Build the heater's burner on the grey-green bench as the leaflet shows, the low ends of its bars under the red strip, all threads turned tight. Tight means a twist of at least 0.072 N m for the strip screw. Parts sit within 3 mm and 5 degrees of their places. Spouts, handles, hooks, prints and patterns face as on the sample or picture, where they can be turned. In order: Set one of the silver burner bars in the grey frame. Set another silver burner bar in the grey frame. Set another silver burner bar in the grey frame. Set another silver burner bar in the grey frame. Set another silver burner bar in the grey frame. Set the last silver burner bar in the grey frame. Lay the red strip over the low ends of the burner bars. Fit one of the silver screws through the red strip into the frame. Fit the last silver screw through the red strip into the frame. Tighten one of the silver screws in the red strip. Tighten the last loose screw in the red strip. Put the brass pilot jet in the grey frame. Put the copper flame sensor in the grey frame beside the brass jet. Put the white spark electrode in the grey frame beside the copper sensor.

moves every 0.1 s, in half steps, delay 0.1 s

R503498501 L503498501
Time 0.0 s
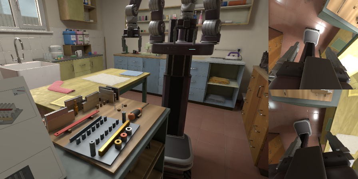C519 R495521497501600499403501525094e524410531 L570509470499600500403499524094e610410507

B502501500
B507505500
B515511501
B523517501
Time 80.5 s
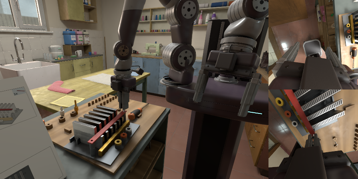C519 R488570389500600500423501563008e516449394 L551540332477595481436500577094e616441355

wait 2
R502504499
R502510499
R502512499
R502510499500508500500
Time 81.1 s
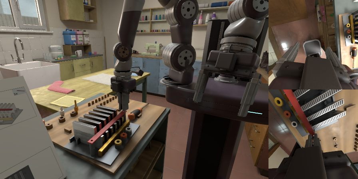C519 R488572389500600500423501563008e514450394 L551540332477595481436500577094e616441355

R502504499500544500500
R502500499500584500500
R502500499500604500500
R502500499500610500500
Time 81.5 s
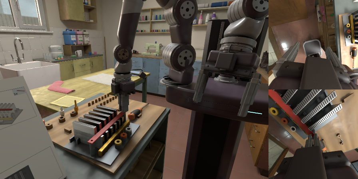C519 R488573389501600500454501589008e513450394 L551540332477595481436500577094e616441355

R502500499500610500500
R502500499500610500500
R502500499502610499500
R502500499502608499500
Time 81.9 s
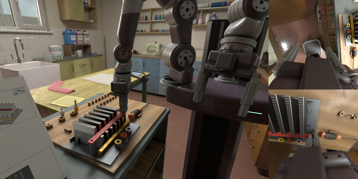C519 R488573389501600499533500594008e513450394 L551540332477595481436500577094e616441355

R502500499501608502500
R502500499501610502500
R502500499500610500500
R502500499500610500500
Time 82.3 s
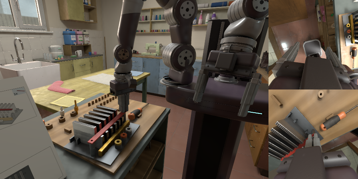C519 R488573389500600500586500551008e513450394 L551540332477595481436500577094e616441355

R502500499500608500500e492498497
R502500499500608500500
R502500499500610500500
R502500499502610499500
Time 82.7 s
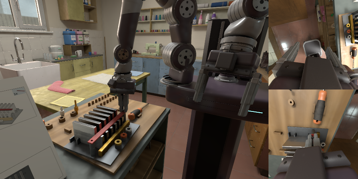C519 R488573389501600499593499464008e512450394 L551540332477595481436500577094e615440354

R502500499502610499500
R502500499501602502500
R502500499501564502500
R502500499500524500500
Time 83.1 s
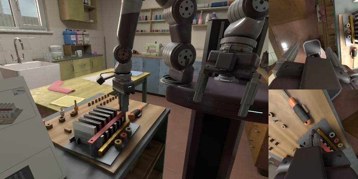C519 R488573389500600500544500410008e512450394 L551540332477595481436500577094e615441354

hold
hold
R502500499500498500513
hold
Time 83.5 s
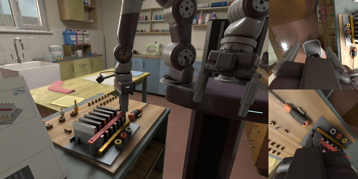C519 R488573389500600500539499408008e512450394 L551540332477595481436500577094e615441354

hold
hold
hold
hold
R503478501500498500500
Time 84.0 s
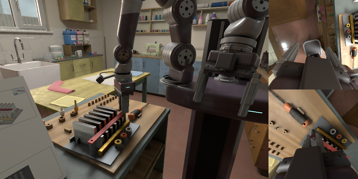C519 R488573389500600500540499408021e512450393 L551540332477595481436500577094e615441354

R501460506500492500500
R499462525500470500500
R497476546500446500500
R496494555500430500500
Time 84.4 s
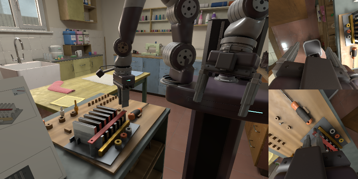C519 R488566394500600499558499419021e518446397 L551540332477596481436500577094e615441354

R495506558502424499500
R494510561503424501500
R494510561501424502500
R495510560500424500500
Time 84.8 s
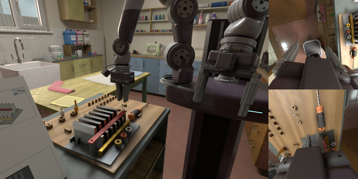C519 R486568407500600499592500461021e516447403 L551540332477596481436500577094e615441354

R497510559502424499500
R495512560502424499500
R495512560501424502500
R495512560501426502500
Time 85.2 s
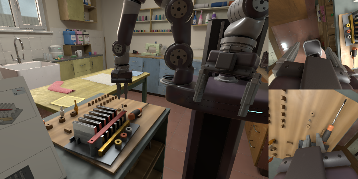C519 R485570418500600499600500509021e513449409 L551540332477595481436500577094e615441354

R497514555503432501500
R498526537502452499500
R500534518502474499500
R501524506
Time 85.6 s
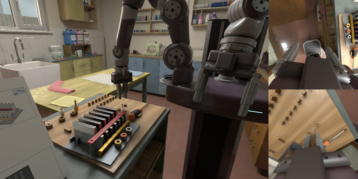C519 R484576428500600499587500549021e508454417 L551540332477595481436500577094e615441354

R501508502
hold
hold
hold
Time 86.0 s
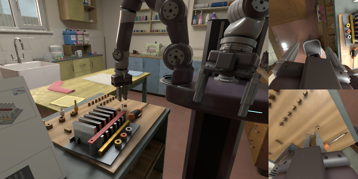C519 R484577428500600500587500550021e507454417 L551540332477595481436500577094e615441354

hold
R500512500
R500526500
R500532500
R500528500
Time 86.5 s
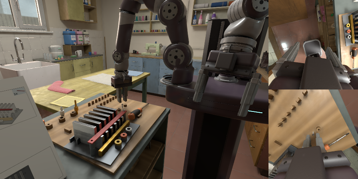C519 R484581428500600500587500550021e503458419 L551540332477595481436500577094e615441354

R502516499
R502504499499500503500
hold
hold
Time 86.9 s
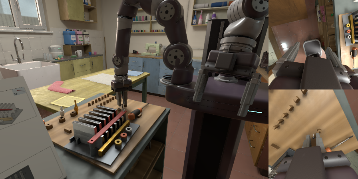C519 R483584428500600500587500550021e502459420 L551540332477595481436500577094e615441354

hold
R502498499500500500479
hold
hold
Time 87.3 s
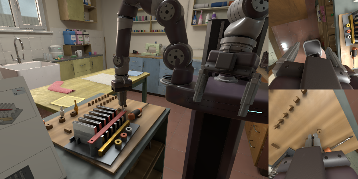C519 R484584428499600499587501550008e502459420 L551540332477595481436500577094e615441354

hold
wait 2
R502478499
R501456497502498499500
R498436481502486499500
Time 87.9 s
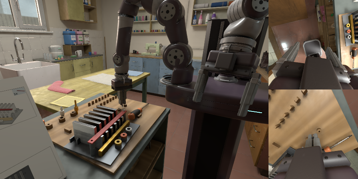C519 R483580428499600500586501550008e505456418 L551540332477595481436500577094e615441354

R494428461500472500500
R489438435500452500500
R484454412499434498500
R482464402499426498500
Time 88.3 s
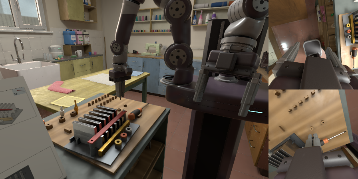C519 R481567416499600501566500575008e514448407 L551540332477595481436500577094e615441354

R480466399497426499500
R480466399497426499500
R481464400497426499500
R481464400497426499500
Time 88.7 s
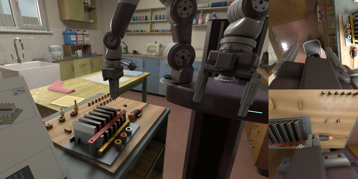C519 R477559394500600501517499598008e518445397 L551540332477595481436500577094e615441354

R480466399497426499500
R480466399497426499500
R480466399497426499500
R480464399497426499500
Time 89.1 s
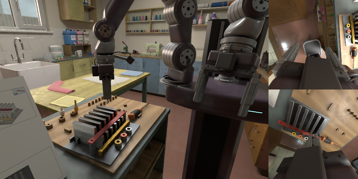C519 R473552373500600501464499593008e519445390 L551540332477595481436500577094e615441354

R479464397497426499500
R480468399499426498500
R481478400500428500500
R483512413498436501500
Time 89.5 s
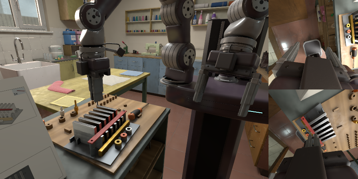C519 R469546352500600501422500562008e516446382 L551540332477595481436500577094e615441354

R486550429497448499500
R493576457497468499500
R498584483
R503570496
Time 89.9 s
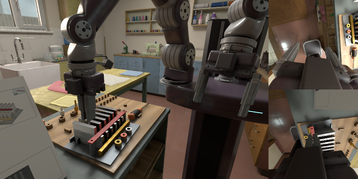C519 R467557342501600500409501541008e509452374 L551541332477596481436500577094e615441354

R503550501
R503526501
R503508501
hold
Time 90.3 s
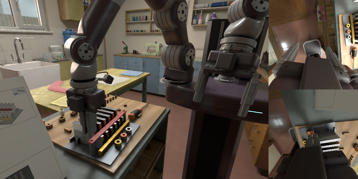C519 R467567342500600500409500541008e505458370 L551541332477596481436500577094e615441354

hold
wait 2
R505500497500498500500
R508502494499498498500
R506504495
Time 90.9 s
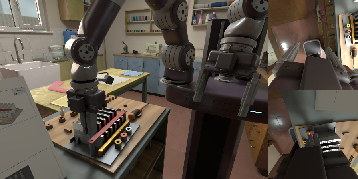C519 R468567341501600500409501540008e505458370 L551541332477596481436500577094e615441354

R504506498
R503506501
R503506501
R503506501
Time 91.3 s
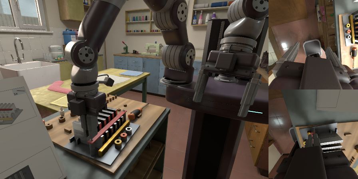C519 R468569341501600499409501540008e504459369 L551541332477596481436500577094e615441354

R502506499
hold
R503500501
hold
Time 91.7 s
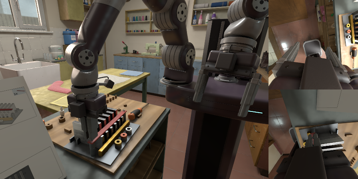C519 R468570341501600500409501540008e503459369 L551541332477596481436500577094e615441354

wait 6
R504502503
R504508503
R503510501
R502510499500506500500
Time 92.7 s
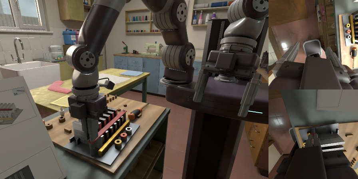C519 R468571341501600499409501540008e503460368 L551541332477596481436500577094e615441354

R502506499500542500500
R503500501501580502500
R503500501501600502500
R503500501500604500500
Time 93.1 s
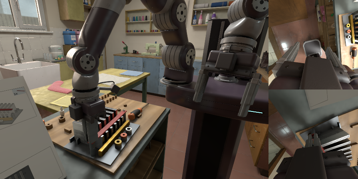C519 R468573341501600500438501578008e503461368 L551541332477596481436500577094e615441354

R503500501500604500500
R503500501502604499500
R503500501500604500500
R503500501500604500500
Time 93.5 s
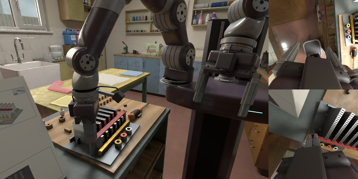C519 R468573341501600500510500600008e503461368 L551541332477596481436500577094e615441354

R503500501500604500500
R503500501500604500500
R503500501503604501500
R503500501503604501500
